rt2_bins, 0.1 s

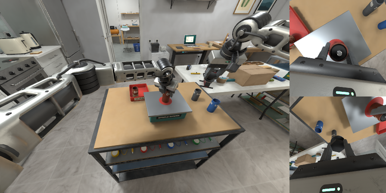R 590 -220 292, 37 0 -93, -5 100 -1, 36. L 587 -31 162, 40 -19 -90, -42 -91 0, 48. Base. Head 11 40. Camera 123 16 513, 75 14 -64, 18 -98 0

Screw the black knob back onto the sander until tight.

0 128 128 128 128 128 128 178 128 128 128 128 128 128 102 128 128 128 128 128
